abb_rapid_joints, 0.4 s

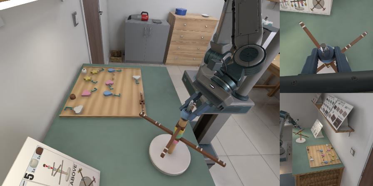R joints -29 18 41 114 109 -44 100, 388 430 275, 63 20 -75, 30 -95 -1, 30. Torso joints 543. Base. Camera 587 721 597, -10 -76 -64, -99 6 8
MoveAbsJ [-29.4,18.3,41.0,114.4,109.3,-44.4,99.7], vmax, fine, tool0;
g_MoveTo 30.5;
Set_torso [543.2];
Set_base [0.0,0.0,0.0];

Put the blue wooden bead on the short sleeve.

MoveAbsJ [-30.1,19.3,40.2,115.0,107.2,-44.2,101.9], vmax, fine, tool0;
g_MoveTo 44.5;
